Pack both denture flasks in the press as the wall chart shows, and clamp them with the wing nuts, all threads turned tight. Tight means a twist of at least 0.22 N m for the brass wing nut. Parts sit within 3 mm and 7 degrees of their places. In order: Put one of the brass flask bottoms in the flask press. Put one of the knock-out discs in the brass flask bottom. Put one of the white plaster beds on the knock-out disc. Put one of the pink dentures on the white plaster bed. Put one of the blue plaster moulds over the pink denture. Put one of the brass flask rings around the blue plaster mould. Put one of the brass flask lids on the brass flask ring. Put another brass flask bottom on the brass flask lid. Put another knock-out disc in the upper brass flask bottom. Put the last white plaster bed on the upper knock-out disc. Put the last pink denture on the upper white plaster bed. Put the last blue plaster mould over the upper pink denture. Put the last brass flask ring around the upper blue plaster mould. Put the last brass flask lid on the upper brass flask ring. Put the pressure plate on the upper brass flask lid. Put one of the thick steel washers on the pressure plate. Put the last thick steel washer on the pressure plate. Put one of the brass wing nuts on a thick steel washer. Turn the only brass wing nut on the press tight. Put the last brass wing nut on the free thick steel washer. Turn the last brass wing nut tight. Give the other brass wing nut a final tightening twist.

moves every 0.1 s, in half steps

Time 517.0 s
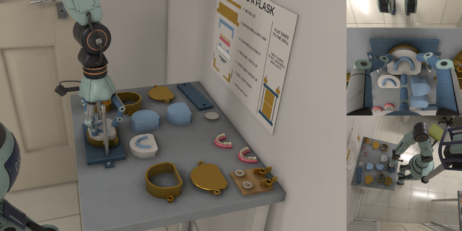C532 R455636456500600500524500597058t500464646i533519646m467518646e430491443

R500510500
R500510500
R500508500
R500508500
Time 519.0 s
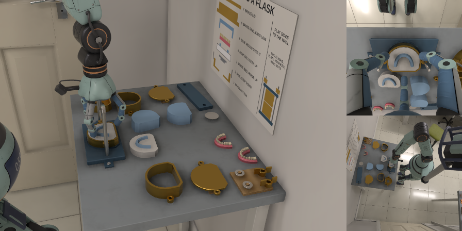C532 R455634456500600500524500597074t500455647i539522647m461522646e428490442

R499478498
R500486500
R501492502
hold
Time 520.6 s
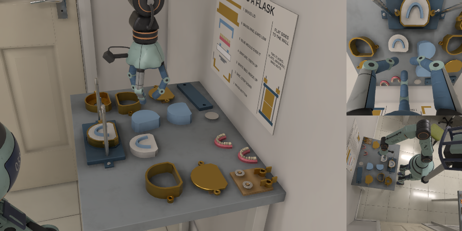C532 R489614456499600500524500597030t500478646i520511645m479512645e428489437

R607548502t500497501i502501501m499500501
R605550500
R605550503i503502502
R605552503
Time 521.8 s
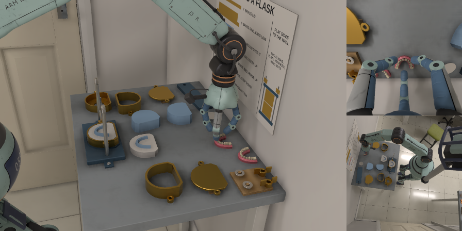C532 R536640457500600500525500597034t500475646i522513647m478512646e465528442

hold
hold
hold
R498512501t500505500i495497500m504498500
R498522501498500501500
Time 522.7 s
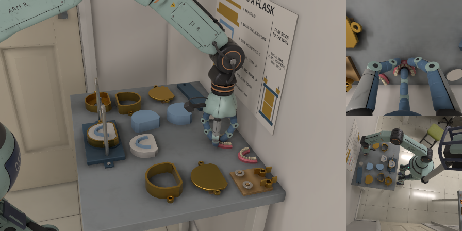C532 R536647457500600500525501597018t500484647i514508646m484509646e467532442

Rt500505500m504498500
Rt500505500i496498500m504498500
Rt500505500i495497500m504498500
Rt500505500m504498500
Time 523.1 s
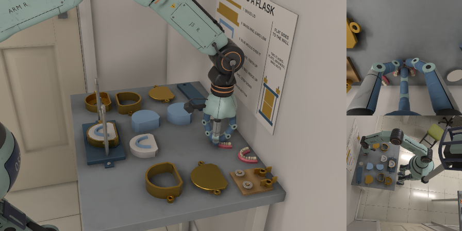C532 R535647457500600500525500597008t500490647i510506647m488507647e467533442

Rt500505500m504497500
Rt500502499i497498498m503498498
Rt500504497i492496495m508495495
Rt500503497i493497496m507496495
Ri494498497m506497497
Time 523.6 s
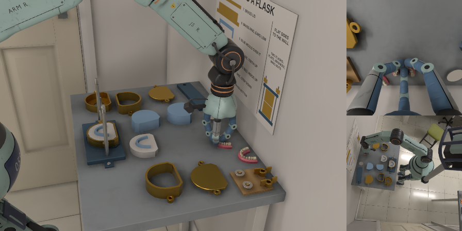C532 R535647457500600500525500597005t500491646i509504647m488506647e467532442

hold
Ri494498497
hold
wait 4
R493482501
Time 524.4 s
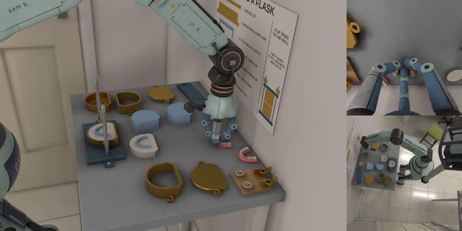C532 R535647457500600500525500597005t500491646i509503646m488507647e467532442

R478464502
R446460503
R414466505
R395470507500498500500m507496496
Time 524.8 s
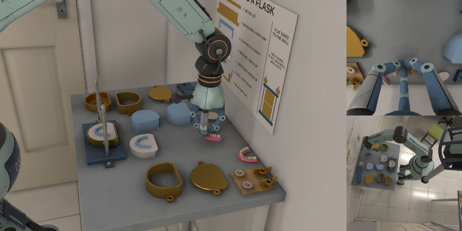C532 R524640457500600500525500597005t500492646i508503646m488507647e460520442

R390474506t500504498i493498496
R384476506501498502500m509495495
R383478504t500505498i492497496
R386478504500498503500
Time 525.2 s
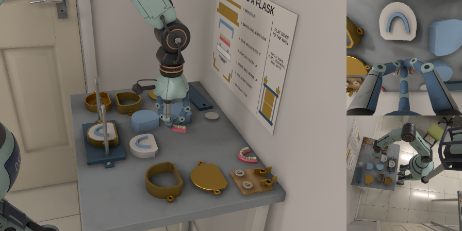C532 R500634459501600500524500597004t500492646i508503646m488506647e447504442

R384478503
R383482501498498501500
R383484499
R384486490501498502500
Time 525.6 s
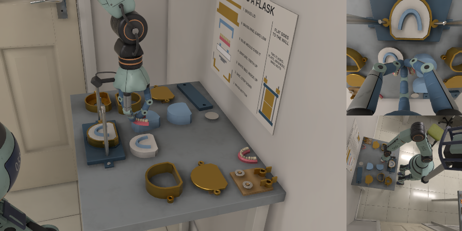C532 R474630459501600499522500597004t500492646i508503646m488507647e432492442

R389492484
R405502481
R427512482t500504498i493498496m508496496
R456520487t500503498i494498497
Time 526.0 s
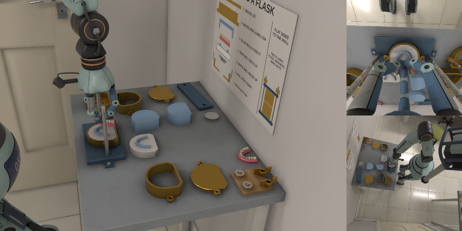C532 R453630455501600500522500598004t500492646i508503646m488507647e423487440

R483522495i495499497m507497496
R497514500
Rt500502499
R500500500
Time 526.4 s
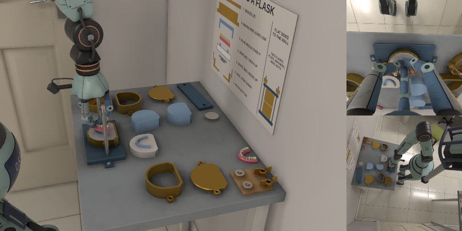C532 R451633455500600500522500598005t500492645i508503646m488507647e426488441

hold
hold
hold
R500504500
R500510500
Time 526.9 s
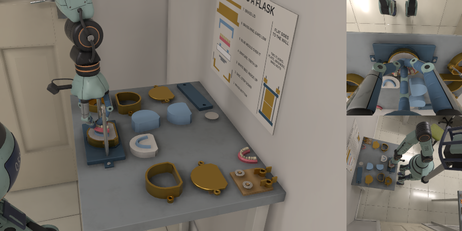C532 R451634455500600500522500598005t500492645i508503646m488507647e426488441

R500512500
R500512500
R500510500
R500510500
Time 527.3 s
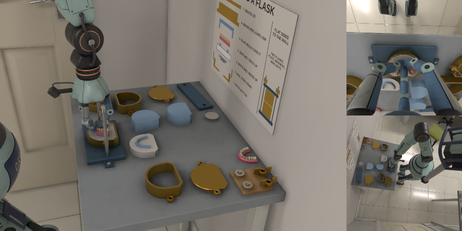C532 R451636455500600500522500598005t500492645i508503646m488507647e428490442

R500510500
R500510500
R500508500
R500506500
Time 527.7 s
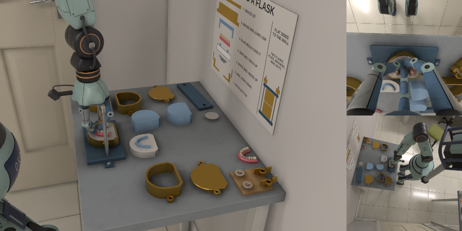C532 R451638454500600500522500598005t500491646i509503646m488507646e430491443

R500504500498498501500t500504498i493498496m508496496
R500500500500500500500i492498496m509495496
R500500500500500500500
Rt500504498
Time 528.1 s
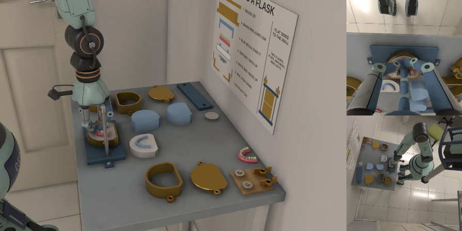C532 R451638454500600500521500598005t500492645i508503646m488507647e430491443

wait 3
R500502500t500501499i495500498m506497497
Rt500489501i507506500m496503499
R500496500t500478501i520514501m484510500
R500488500t500475501i524516501m479512500
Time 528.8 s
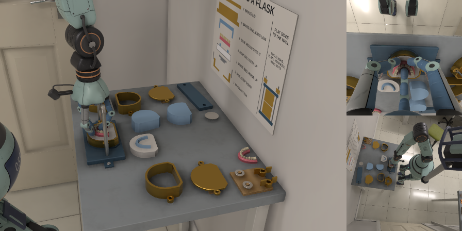C532 R451637454500600500521500598030t500476647i519511646m480512646e430491443

R500478500t500481500m483510501
R500472500
R500472500
R500476500
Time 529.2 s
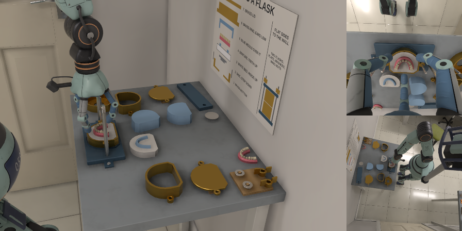C532 R451632454500600500521500598059t500463646i533519646m467519647e424487440

R500486500
R500492500
hold
hold
hold
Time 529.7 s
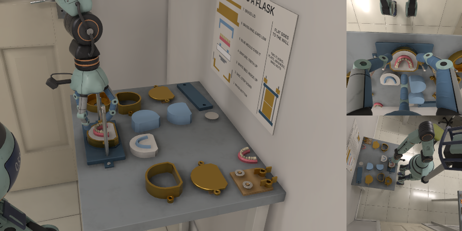C532 R451630454500600500521500598060t500462646i533519646m467519647e422486439

R501478502t500488500i510506500m489506500
R504452502t500484500i513508500m486508500
R514426504
R530416509
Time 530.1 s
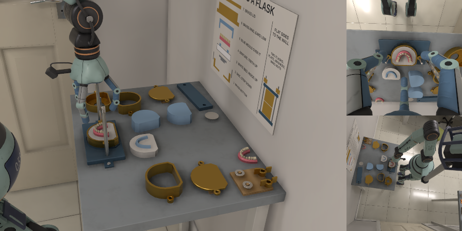C532 R452620455500600500521500598086t500448646i544526647m456526647e414482435

R561434518m498501500
R589462528i501500500
R602496544
R599520554500502500500
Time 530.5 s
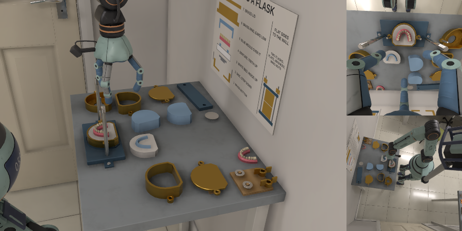C532 R469611461500600500521500598090t500447646i546527646m454527647e417483436

R596532562
R591538566500504500500
R587540566
R583544569500502497500
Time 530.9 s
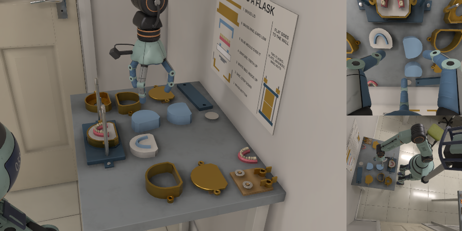C532 R489619475498600499524501597090t500447646i546526646m454527647e435495447

R581550569502504496500
R577556564
R563558552502502499500
R544558536
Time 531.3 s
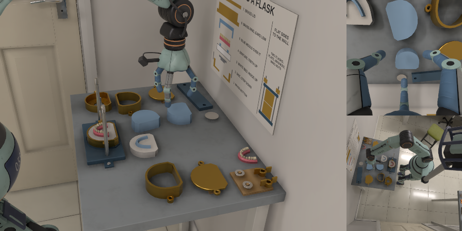C532 R505630488499600499526501597090t500447646i546526646m454527647e448511456

R523546520
R508530507
R501514502
hold
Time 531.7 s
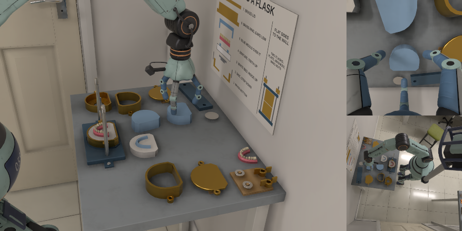C532 R508637491499600500526500597090t500447646i546526646m454527647e452517459

hold
hold
hold
R500514500t500505500i495497500m504498500
R500526500
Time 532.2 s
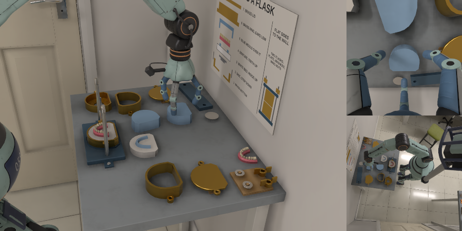C532 R508639491500600500526500597089t500448646i545526646m454526647e452518459

R500532500t500505500m504498500
R500532500t500505500i496498500m504497500
R500524500t500505500i496498500m504497500
R502512499t500505500i496498500m504497500
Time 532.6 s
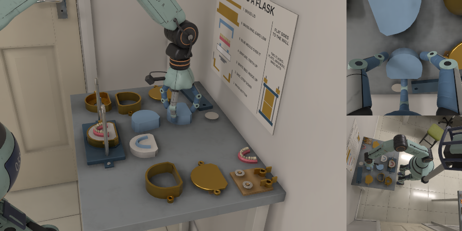C532 R508645491499600500526500597078t500454646i540523646m459524647e454521460

Rt500505500i496497500m504498500
Rt500505500i496497500m505498500
Rt500499500i501500500m505498500
Rt500502500i497498500m503498500
Rt500508499i490494498m509495498
Rt500514497i483491496m515491496
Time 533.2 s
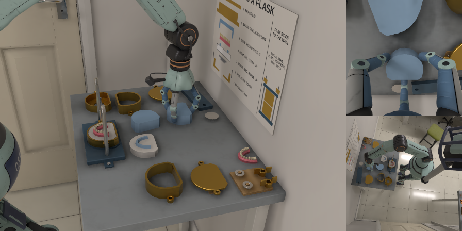C532 R508646491500600500526500597068t500459646i537521646m464521647e455522460

Rt500515497i481490495m517490495
Ri482490495
Rt500513497
Rm517490495
R500496500
R498478501
R495456497
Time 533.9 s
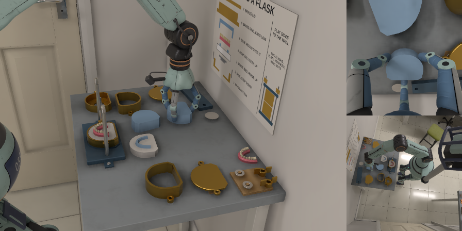C532 R508644491500600500526500597067t500459646i536521646m464521647e454521460

R483434485
R466420471
R447422453
R432436441500500500500
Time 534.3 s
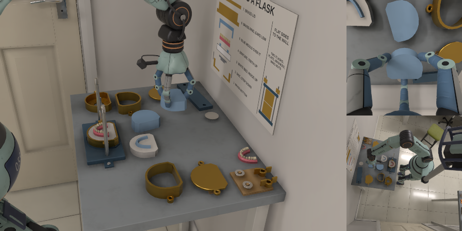C532 R502628485500600500526500597067t500459646i536520646m464521647e445507454

R423450433
R418460430
R417466431
R413470434
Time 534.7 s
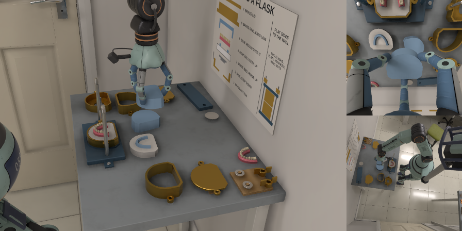C532 R484619470501600501526499597067t500459646i536520646m464521647e431492444

R407476439498498501500
R403486447i483493496m517489495
R402508458
R408532469
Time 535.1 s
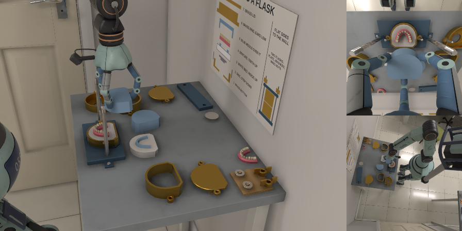C532 R463616458501600500525499597067t500459646i536520646m463521647e417483436

R439552482
R471562493
R490552498
R497532500
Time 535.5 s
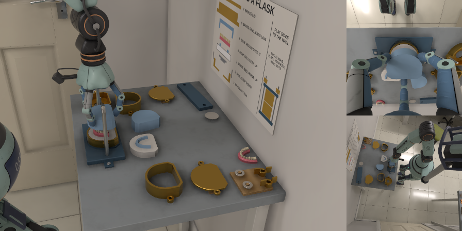C532 R455628456500600500525500597067t500459646i536520646m463521647e422486439

R499514498
hold
hold
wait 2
R500502500
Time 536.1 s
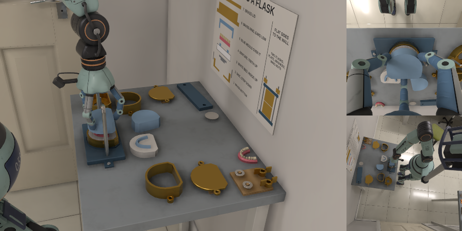C532 R454630456500600500525500597067t500459646i536520646m463521647e424487440

R502506499
R502510499
R500510500
R500510500
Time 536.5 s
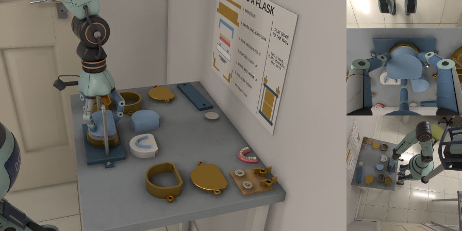C532 R455632455500600500525500597067t500459646i536520646m463521647e426488441

R500510500
R500510500
R500510500
R500510500i483494496
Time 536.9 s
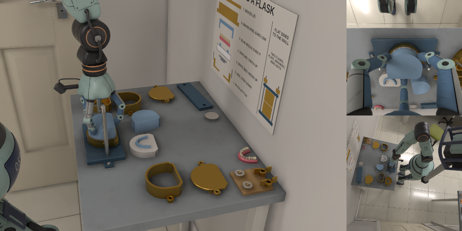C532 R455634455500600500525500597067t500459646i536520646m463521647e428490442

R500508500
R500504500
R500504500
hold
R500500500
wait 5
R500502500t500508498i489495498m512494497
Rt500502500i497499500m503498500
Rt500498500i501501500m499501500
R500500500t500496500i503502500m497502500
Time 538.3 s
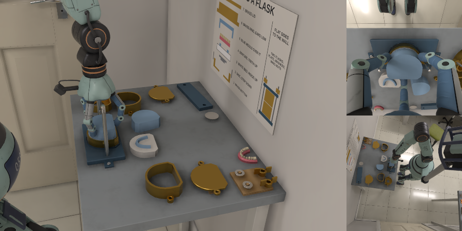C532 R455635455500600500525500597069t500458646i536521646m462521647e429490442

R500496500t500493500i506503500m495503500
R500488500t500483500i516509500m485509500
R500472500i513507500m489507500
R500454500t500491500
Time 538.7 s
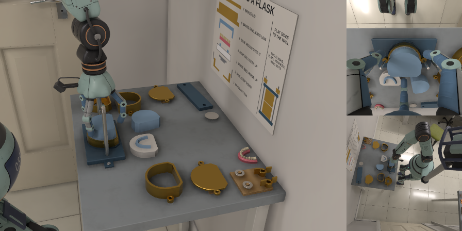C532 R455632456500600500525500597097t500444647i549528647m450528647e426488441

R502428499
R505408496
R511396488
R521398478
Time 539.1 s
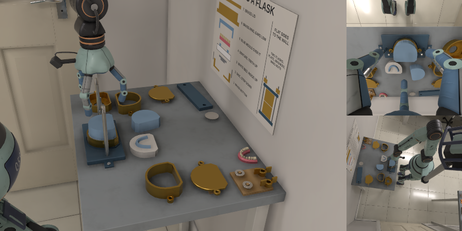C532 R456613454501600500525500597102t500441647i551530646m449529647e409480432

R540418460500498500500
R559450442
R573492431
R575532430498498501500
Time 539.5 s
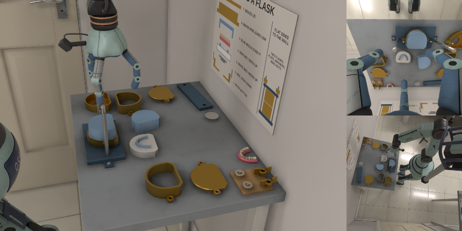C532 R467602443501600501524499597102t500441647i551530646m449529647e406479429

R571556432
R568566435
R562570437
R562574437499498498500
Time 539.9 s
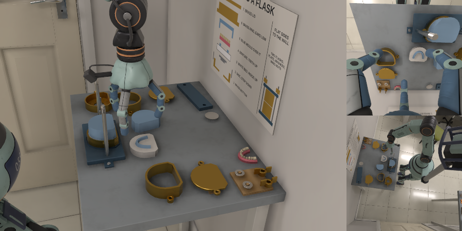C532 R482615429499600501523499597102t500441647i551530646m449530647e425486427

R565576437
R563576442
R552570450
R540560460
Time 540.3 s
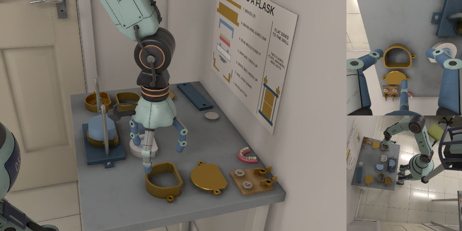C532 R495631416499600501522499597102t500441647i551530646m449530647e443498422

R522544477
R510530490
R502516499
hold
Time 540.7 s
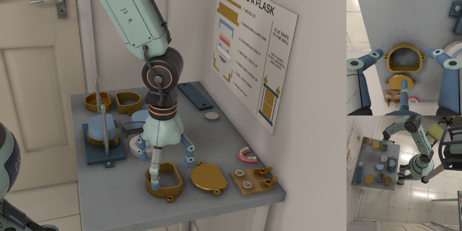C532 R498637413500600500522500597102t500441647i551530646m449530647e449503421

R500500500500498500500
R500500500
hold
hold
hold
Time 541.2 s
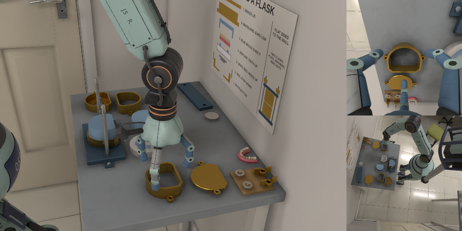C532 R498638413500600501522500598102t500441647i551530646m449530647e449503421

R500512500t500506500i495497500m504498500
R500524500
R500532500499502498500i495497500m504498500
R500532500i495497500m504498500
